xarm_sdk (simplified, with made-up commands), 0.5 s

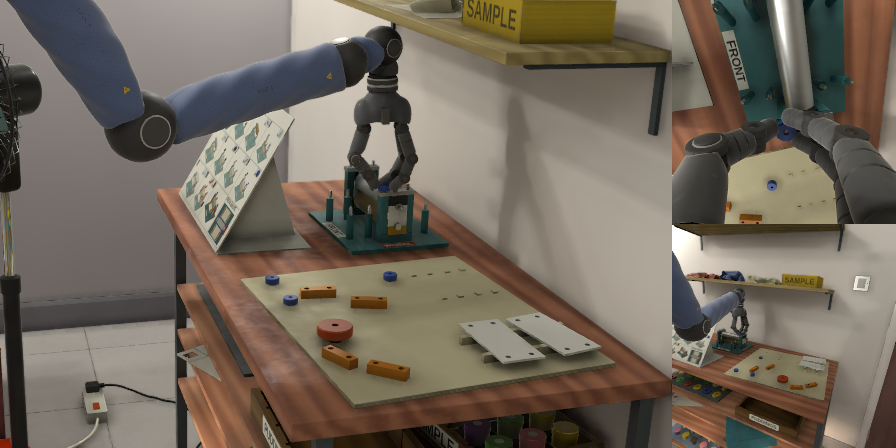R 829 -571 899, 3 -4 -100, 60 -80 5, 8, tips 0 -17 176, 15 7 176, -15 21 178. Base. Camera -1007 -1558 1464, 82 49 -30, 52 -85 4
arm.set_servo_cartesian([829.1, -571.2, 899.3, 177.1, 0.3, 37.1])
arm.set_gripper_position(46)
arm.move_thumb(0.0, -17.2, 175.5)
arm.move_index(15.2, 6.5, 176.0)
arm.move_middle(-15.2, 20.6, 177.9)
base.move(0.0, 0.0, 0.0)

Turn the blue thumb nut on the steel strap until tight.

arm.set_servo_cartesian([831.1, -572.9, 899.6, 176.9, -0.1, 14.6])
arm.set_gripper_position(0)
arm.move_thumb(0.0, 9.7, 161.6)
arm.move_index(15.2, -4.6, 170.9)
arm.move_middle(-15.2, -4.3, 166.9)
base.move(0.1, 0.0, 0.0)
